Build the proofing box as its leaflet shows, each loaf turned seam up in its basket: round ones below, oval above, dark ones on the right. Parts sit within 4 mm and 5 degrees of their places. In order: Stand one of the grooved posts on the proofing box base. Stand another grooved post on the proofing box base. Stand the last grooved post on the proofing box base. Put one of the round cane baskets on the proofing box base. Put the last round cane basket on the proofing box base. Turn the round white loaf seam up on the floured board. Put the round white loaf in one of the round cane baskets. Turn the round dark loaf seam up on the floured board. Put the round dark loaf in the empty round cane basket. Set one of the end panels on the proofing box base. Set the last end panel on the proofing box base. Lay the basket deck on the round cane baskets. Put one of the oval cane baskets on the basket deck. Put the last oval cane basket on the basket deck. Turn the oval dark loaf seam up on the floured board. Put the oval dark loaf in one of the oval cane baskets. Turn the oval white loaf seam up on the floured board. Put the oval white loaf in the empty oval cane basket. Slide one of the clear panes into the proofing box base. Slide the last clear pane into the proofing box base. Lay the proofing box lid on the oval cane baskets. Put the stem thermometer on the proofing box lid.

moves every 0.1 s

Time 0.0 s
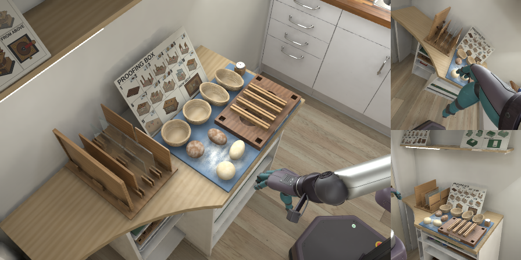C555 R554738361500600500428500569096t515488623i521606624m504606625r487607622l472604602e652641352

R501499500
hold
Ri501500500r500489501l500498501
Ri502500500m501500500r500458494l502476507
Ri502500500m502500500r502437467l506446496
Rm502500500r503449447l507439468
Rr502477457l505461455
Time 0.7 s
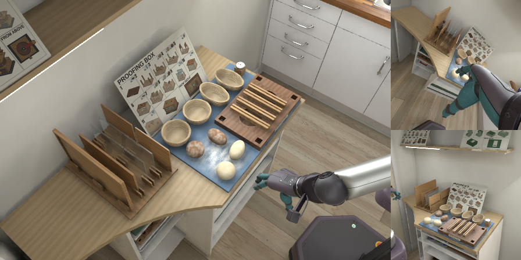C555 R554738361500600500428500569096t515488623i523605624m506606625r489543591l477550598e652641352

Rl501489465
Rr500500496l500500486
Rr500500498l500502495
R502502501r500500498l500501497
R502509501r500500498e499510499
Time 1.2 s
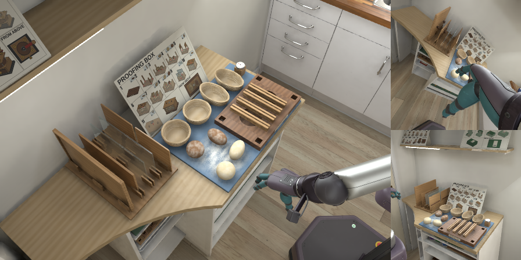C555 R554738361500600500428500569096t515488623i523606624m506606625r490540569l478539561e652641352

R502519501r500500498e499519499
R501527501r500500498l501500499e498527498
R501530501e498529498
R501528501e499528499
R501522500r500501499e501526501
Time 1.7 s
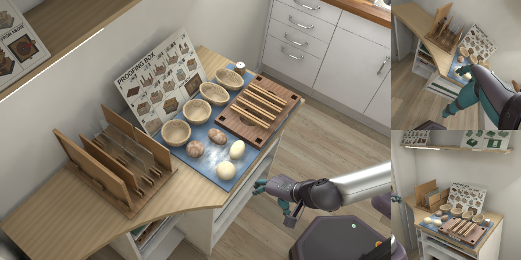C555 R554748361500600500428500569096t515488623i523606624m506606625r490540567l479539560e652650351

R501512500
hold
hold
hold
B501501500
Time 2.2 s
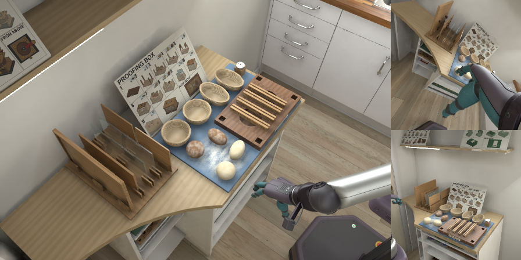C555 R554752361500600500428500569096t515488623i523606624m506606625r490540566l479539560e652654352

B505505501
B512513501
B521522502
B529530503
B535536504
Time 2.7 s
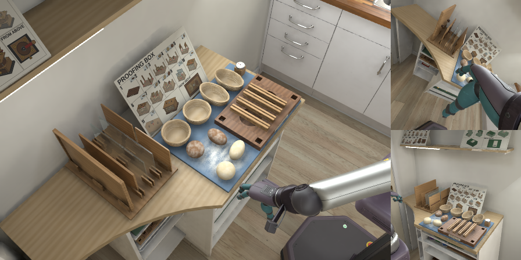C555 R543751360500600500428500569096t515488623i523606624m506606625r490540566l479539560e640654351

B539541504
B542545505
B544547505
B545547505
B543545504
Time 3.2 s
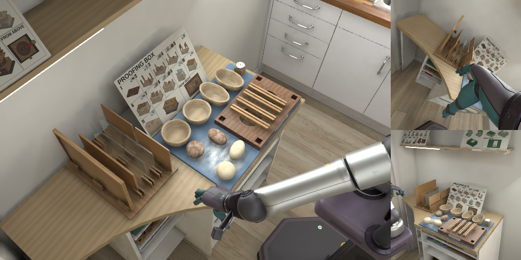C555 R509752355500600500426500568096t515488623i523606624m506606625r490540566l479539560e608654349

B540542504
B535537504
B529531503
B522523502
B515515502
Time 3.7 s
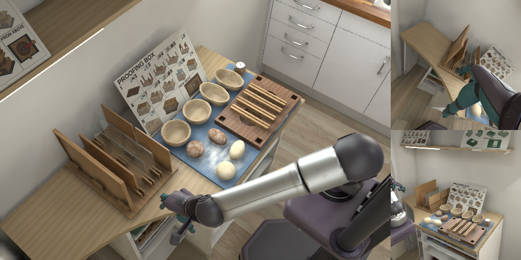C555 R483752352500600500425500567096t515488623i523606624m506606625r490540566l479539560e583654347

hold
hold
hold
hold
hold
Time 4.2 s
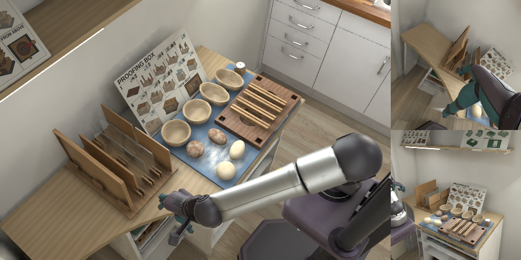C555 R482752352500600500425500567096t515488623i523606624m506606625r490540566l479539560e580654346

hold
hold
hold
R506498511498501500500t500510501i500486501m500489500
R510498523496501500500t500512501i500485501m500488500
R517496541494502500500t500513501i501487500m500488500
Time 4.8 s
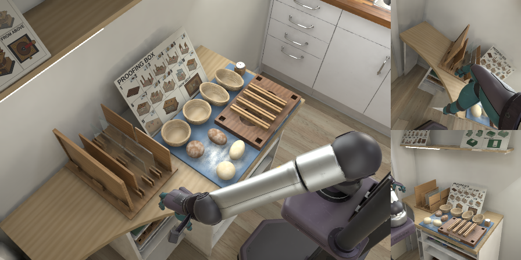C555 R483752354500600499426501567084t515496624i523593626m506598625r490540566l479539560e581653348

R522495553492503501500t500512500i501489500m500488500
R526494562490504501500t500513500i500488500m500488500
R528495566489504502500t500512500i500488500m500488500
R529496568489505502500t500511500i500488500m500488500
R530497568490505503500t500510500i500495500m500488500
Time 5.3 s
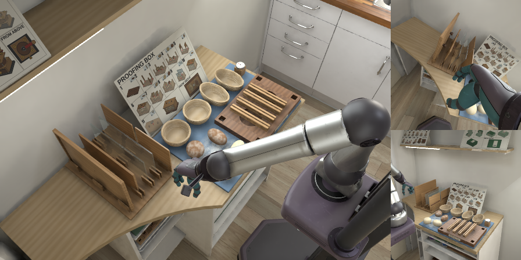C555 R491750375499599487429509570052t515512624i524578625m506581625r490540566l479539560e587646365

R531498568490507504500t500509500i500495500m500495500
R532499568491508506500t500502500i500496500m500495500
R533501568492509508500t500503500m500497500
R533503567493510509500
R532505563494511510500t501511498i499495499m500495498r500500498l500500498
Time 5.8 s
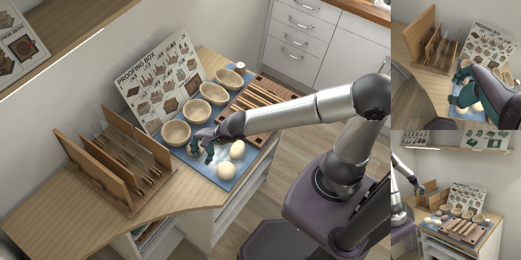C555 R503750406488595473436514576033t515522625i524570625m506571625r490540566l479539560e595642378

R531507559495512510500t500503499i500499499m500498499r500500499l500499500
R531508557497513510500t500499500i500501500m500501500r500500501
R531510555499514508500t499496501m500502501r500500501l500500501e500500514
R531511554500516507500e497501514
R531512552501516504500
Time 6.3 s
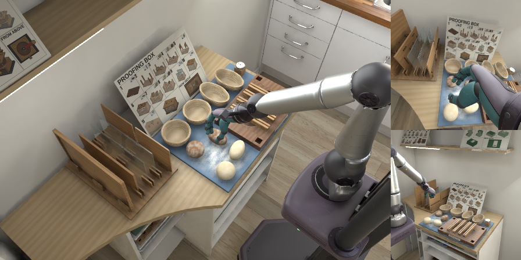C555 R514753429471591471449511586031t515524624i524569625m506570625r490540566l479539560e597642385

R531514550501517502500
R528513544502515501500
R523511536502513500500
R520509529502511499500e503502521
R518509525502510499500e506502522
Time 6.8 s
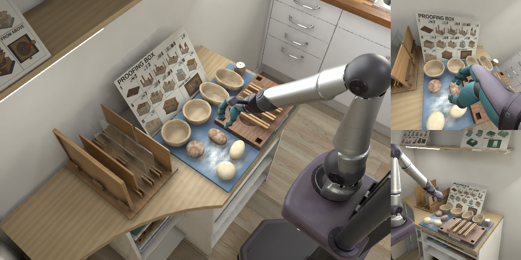C555 R524758447465591480468508594031t515524624i524569625m506570625r490540566l478539560e596643393

R518508525502510499500e507503523
R523512534503514498500e504505526
R529515544503519496500e497506528
R534519552504522494500e490509529
R536521555503523493500e485511530
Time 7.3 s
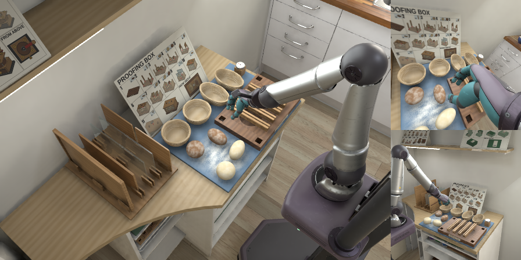C555 R533764463465593491489506599031t515524624i524569625m506570625r490540566l478539560e596645404

R538523555502523492500e482513531
R537522556501523492500e481515533
R537523556500523491500e482517536
R537523557499522491500
R537524557497522490500
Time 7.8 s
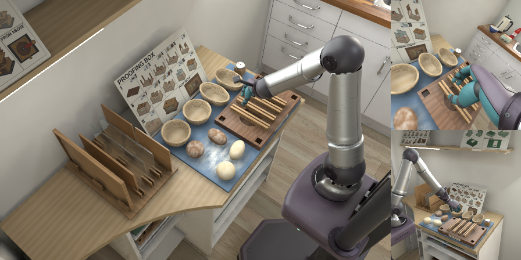C555 R546772484474596501519504598031t515524624i524569625m506570625r490540566l478539560e588651418

R538523557495521490500
R537524557494521490500
R537524556492520491500
R534525553492519491500
R532525549492517492500
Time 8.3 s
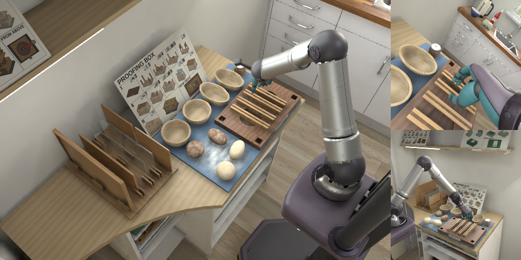C555 R561783508488599499547507588031t515524624i524569625m506570625r490540566l478539560e588663437

R524524537494513494500
R517522524496509496500
R509515512498505498500
hold
hold
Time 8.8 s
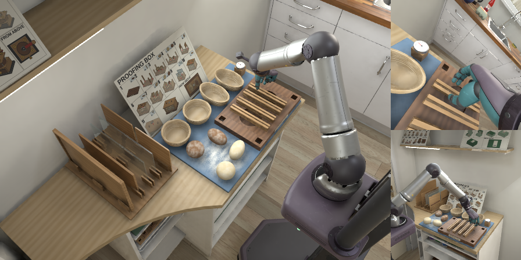C555 R569792521494600493561509579031t515524624i524569625m506570625r490540566l478539560e589674448

hold
hold
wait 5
R503507496
R504516494
R504522493
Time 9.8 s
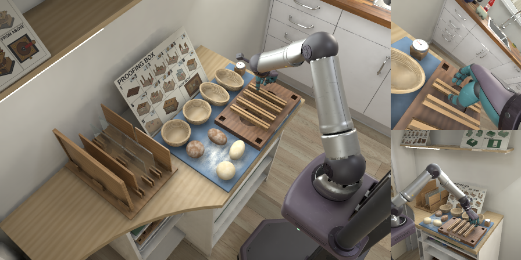C555 R570794520495600493561509579031t515524624i524569625m506570625r490540566l478539560e588675448

R503522495
R501515497
hold
R500502499
hold
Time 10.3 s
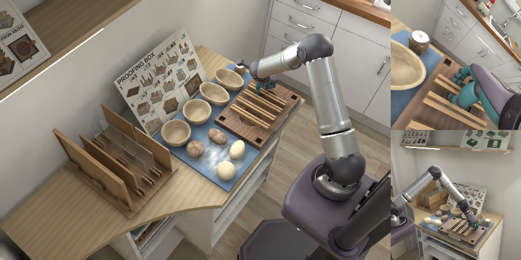C555 R570800519495600493561509579031t515524624i524569625m506570625r490540566l478539560e586678450

hold
Rt500506500i500495500m500495500
hold
Ri500495500m500495500
Rt500505500i500495500m500495500
Rt500499500i500499500m500495500
Rt500504499i500498499m500499499
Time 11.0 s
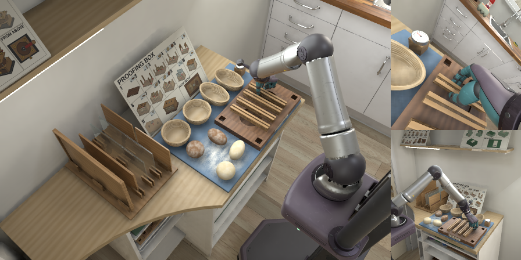C555 R570800519495600493561509579021t515528625i524564626m506564626r490540566l478539560e586678450

Rt501511497i499496498m500497498r500500497l500500498
Rt502518495i499494498m500495497l501500497
R501493499i499493498r500500497
R501482499501500501500i499492498m500493497r500500497l501501497
R500468500505502505500r500500497
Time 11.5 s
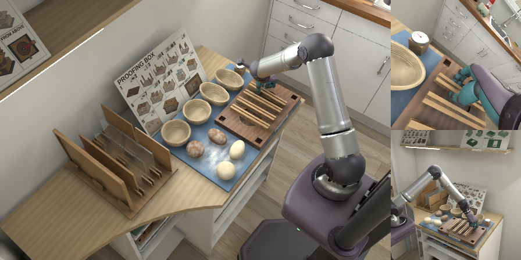C555 R570798519494600493561509579019t515530624i524564625m506564625r490540563l479540556e587676449

R498456501512504511500r500500497l500500498e504469474
R496450501518507517500r500500497l500500498e498463464
R493448500523508521500
R492453499523508521500r500501497l500501498
R491461497521507519500
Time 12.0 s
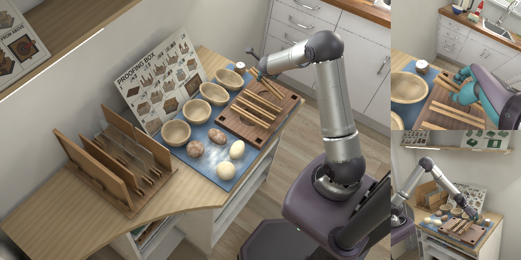C555 R568779521473595518566504575019t515530624i524564625m507564625r490540558l479540553e585663435

R491469495518506517500e479485470
R492473495516505516500r500501499l500501498e498488481
R495475499516504517500e525489496
R498475504517503519500e542492507
R500476512519502521500r499501499e550498516
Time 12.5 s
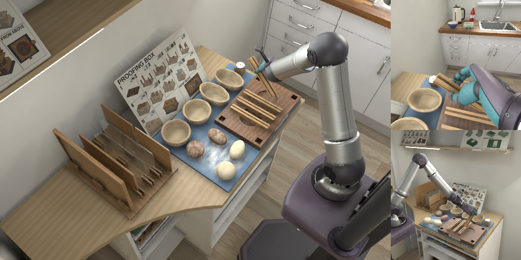C555 R564768522455579542570503571019t515530624i524564625m507564625r490542557l478542551e587657429

R504478521520500525500
R508484532521499529500
R515494543520497532500
R520504551518497533500
R524515553515497531500
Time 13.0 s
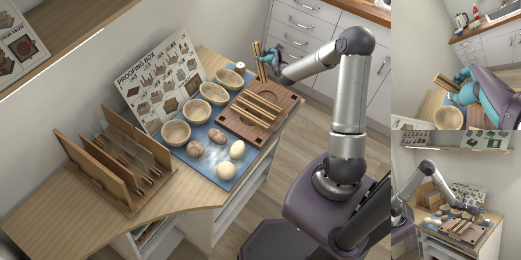C555 R566761534433547557568509573019t515530624i524564625m507564625r490542556l478542551e611667444

R522522545512497526500
R516525529508498517500
R509523514
R504515504
hold
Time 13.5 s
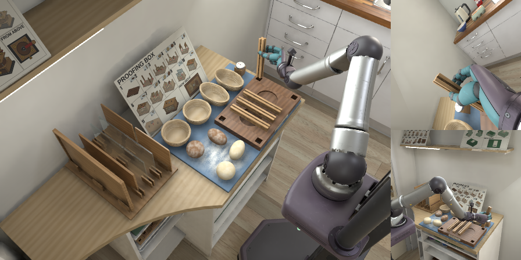C555 R571769548421519559561518577019t515530624i524564625m507564625r490542556l478542551e627686456

hold
hold
hold
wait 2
R501501499501498501500
R501502498501497501500
